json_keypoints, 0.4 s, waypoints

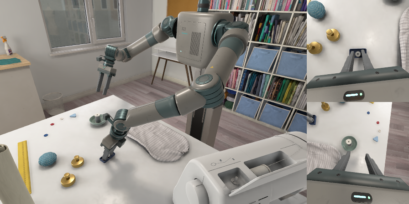R 591 -289 171, 41 9 -91, 21 -98 0, 61. L 733 101 23, 18 -38 -91, -91 -42 0, 29. Camera 947 741 654, -53 -71 -47, -81 59 2
{"right": {"points": [542.1, -299.7, 280.3, 583.0, -249.6, 171.5, 599.7, -328.5, 171.3]}, "left": {"points": [711.9, 147.0, 132.0, 711.4, 90.9, 23.2, 755.5, 111.4, 23.3]}}

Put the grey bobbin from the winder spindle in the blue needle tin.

{"right": {"points": [542.2, -299.7, 280.2, 583.1, -249.7, 171.4, 599.8, -328.5, 171.3]}, "left": {"points": [711.3, 147.4, 142.4, 710.9, 91.2, 33.6, 755.1, 111.7, 33.8]}}
